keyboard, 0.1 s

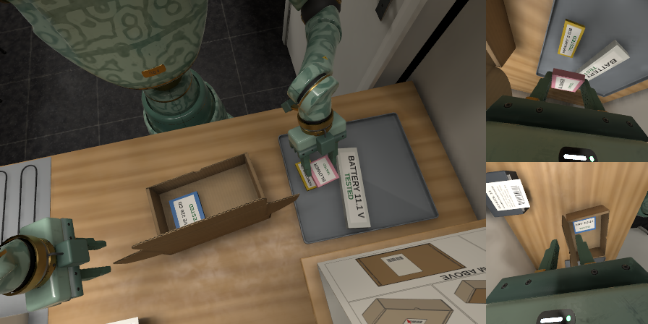R -273 509 13, 17 98 7, -33 -2 95, 33. L 139 662 222, 19 90 -40, 91 -1 41, 54. Base. Camera 1578, -6 94 33, 100 6 0

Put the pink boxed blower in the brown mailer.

L> a23 s1 e1 x12
